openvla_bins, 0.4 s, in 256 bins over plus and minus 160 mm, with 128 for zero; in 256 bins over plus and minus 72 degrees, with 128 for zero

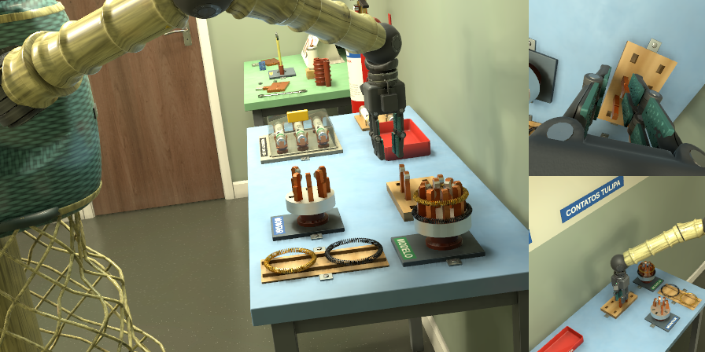R 272 -62 1667, 12 94 31, 99 -15 7, 28. Base. Camera 1493, -13 -94 -31

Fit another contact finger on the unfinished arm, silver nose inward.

143 129 133 129 135 130 64 128 128 128
